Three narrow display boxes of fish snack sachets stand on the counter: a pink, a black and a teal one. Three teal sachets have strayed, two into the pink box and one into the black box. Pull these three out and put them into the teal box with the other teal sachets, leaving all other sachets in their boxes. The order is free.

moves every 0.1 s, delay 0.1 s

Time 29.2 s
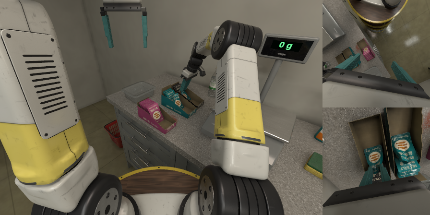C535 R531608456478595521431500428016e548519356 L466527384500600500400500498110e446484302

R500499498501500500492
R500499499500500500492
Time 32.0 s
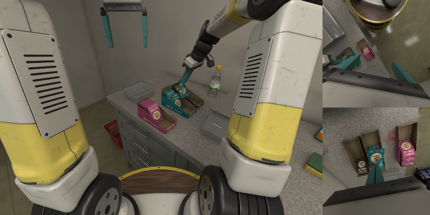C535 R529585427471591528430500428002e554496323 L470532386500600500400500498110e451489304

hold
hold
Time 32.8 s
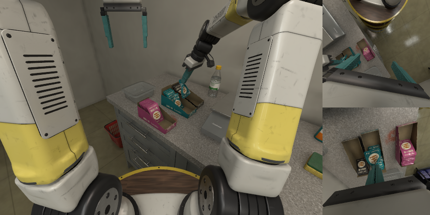C535 R529585427471591528430500428002e554496323 L470532386500600500400500498110e451489303

hold
hold
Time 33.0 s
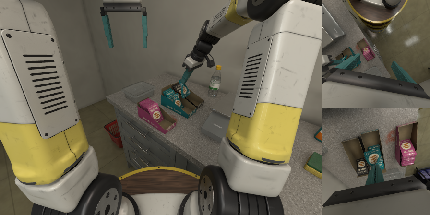C535 R529585427471591528430500428002e554496323 L470532386500600500400500498110e451489303

hold
hold
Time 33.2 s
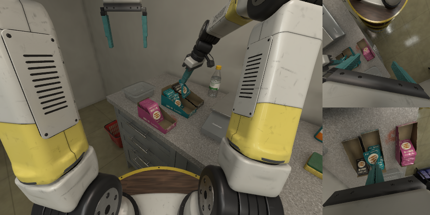C535 R529585427471591528430500428002e554496323 L470532386500600500400500498110e451489303

hold
hold
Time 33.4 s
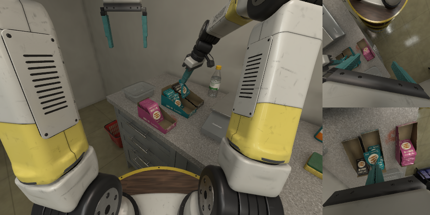C535 R529585427471591528430500428002e554496323 L470532386500600500400500498110e451489303

hold
hold
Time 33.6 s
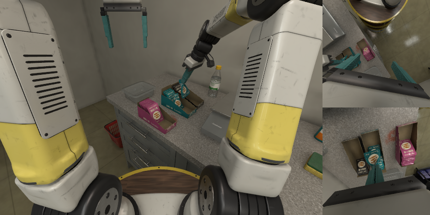C535 R529585427471591528430500428002e554496323 L470532386500600500400500498110e451489303

hold
hold
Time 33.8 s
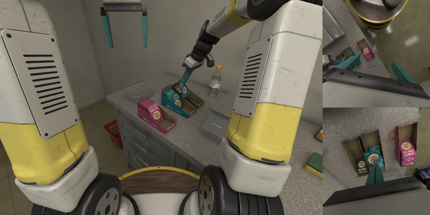C535 R529585427471591528430500428002e554496323 L470532386500600500400500498110e451489303

hold
R501509497501500501500
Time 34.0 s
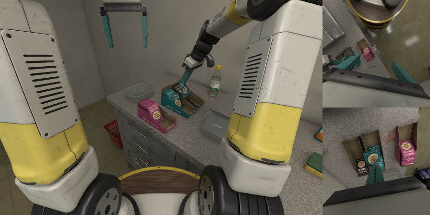C535 R529585427471591528430500428002e554496323 L470532386500600500400500498110e451489303

R501522495502500502500
R501534494503500503500
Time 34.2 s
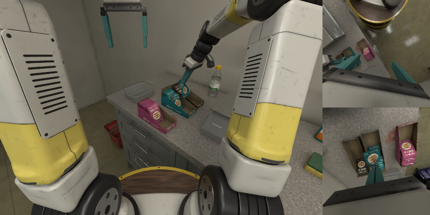C535 R530588426470591529430500428002e555496323 L470531386500600500400500498110e451489303

R500542494504500504500
R497542498
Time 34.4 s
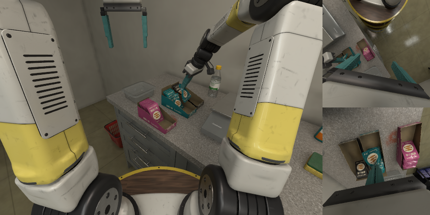C535 R530596425468589531430500428002e557498325 L470531386500600500400500498110e451489303

R495536503
R491523506
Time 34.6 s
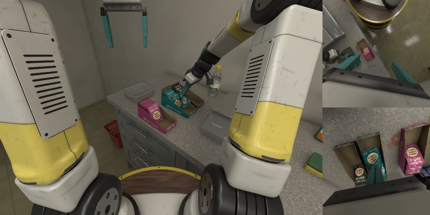C535 R529605425466588532431500428002e558500329 L470531386500600500400500498110e451489303

R491512507500500500540
R494504504500500500540
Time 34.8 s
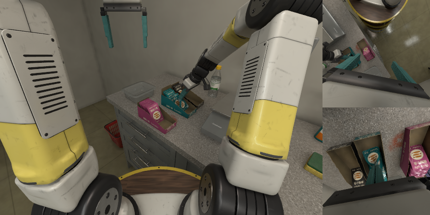C535 R527610427466588532431500428002e558502332 L470532386500600500400500498110e451489303

R498500501500500500540
R500499499501500500540
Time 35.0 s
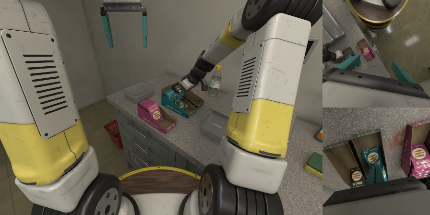C535 R521606426466588532431500428003e553497331 L466527384500600500400500498110e446484302

R500499499500500500540
R500499499500500500540
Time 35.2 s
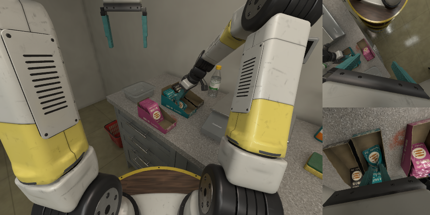C535 R526611428466588533431500428042e558502332 L470531386500600500400500498110e451488303

R500499499500500500537
hold
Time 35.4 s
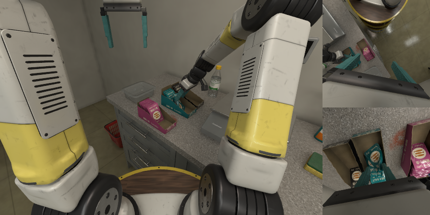C535 R526611428466588532431500428042e558502332 L470532386500600500400500498110e451489303

hold
hold
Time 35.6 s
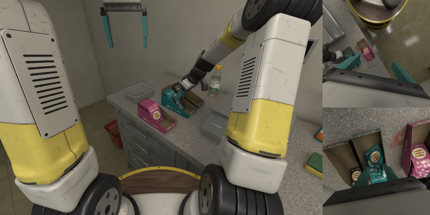C535 R526611428466588532431500428071e558502332 L470532386500600500400500498110e451489303

hold
hold
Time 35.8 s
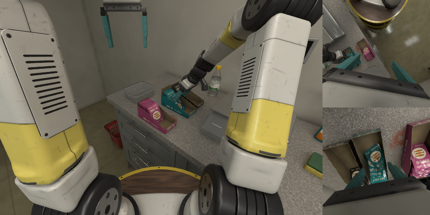C535 R526611428466588532431500428079e558502332 L470532386500600500400500498110e451489303

hold
hold
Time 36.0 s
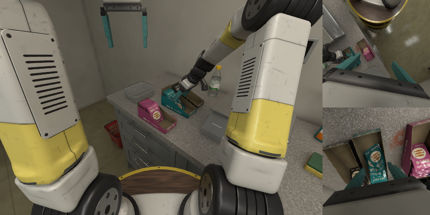C535 R526611428466588532431500428079e558502332 L470532386500600500400500498110e451489303

hold
hold
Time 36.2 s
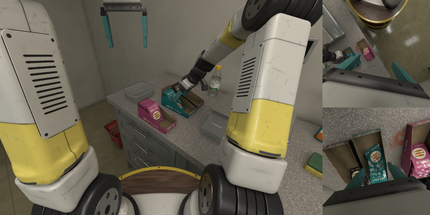C535 R526611428466588532431500428079e558502332 L470532386500600500400500498110e451489303

hold
R501489498500500500505
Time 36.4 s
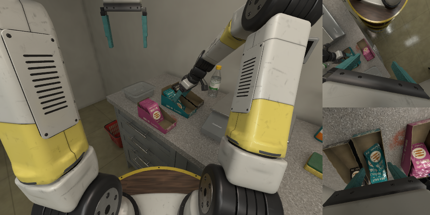C535 R526611428466588532431500428079e558502332 L470532386500600500400500498110e451489303

R502477496500500500516
R504464494
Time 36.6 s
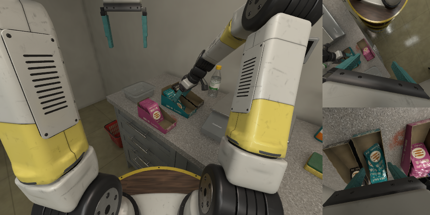C535 R527608428466588532431499428079e557500329 L470532386500600500400500498110e451489303

R506456493500500500526
R507453493
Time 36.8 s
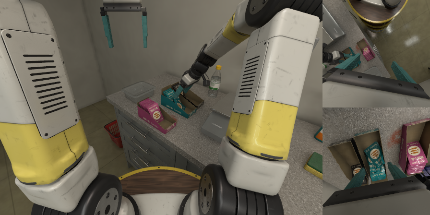C535 R528599426466588533430500428095e557497324 L470531386500600500400500498110e451489303

R507455493500500500505
R505463493
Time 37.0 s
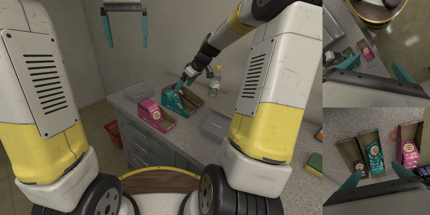C535 R529589425466588533430500428110e556495320 L470531386500600500400500498110e451489303

R504474495
R502487497
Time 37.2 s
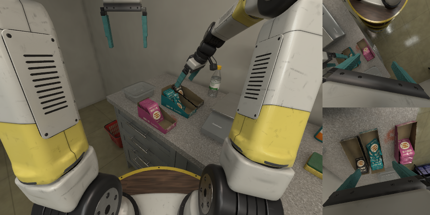C535 R530581424466588533430500428110e556494317 L470531386500600500400500498110e451489303

hold
hold
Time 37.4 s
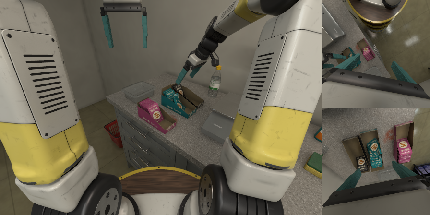C535 R531579424466588532430500428110e556494317 L470532386500600500400500498110e451489304

hold
hold
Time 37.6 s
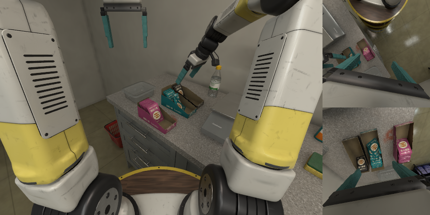C535 R531580424466588532430500428110e556494317 L470532386500600500400500498110e451489303

hold
hold
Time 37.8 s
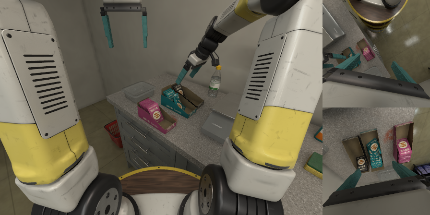C535 R531580424466588532430500428110e556494317 L470532386500600500400500498110e451489303

hold
hold
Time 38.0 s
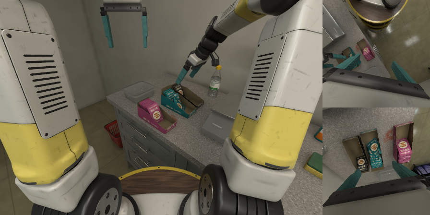C535 R531580424466588532430500428110e556494317 L470532386500600500400500498110e451489303

hold
hold
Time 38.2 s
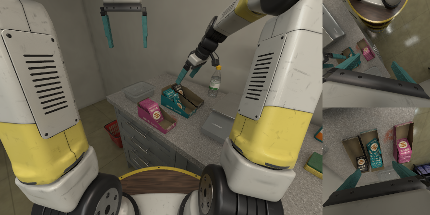C535 R531580424466588532430500428110e556494317 L470532386500600500400500498110e451489303

done
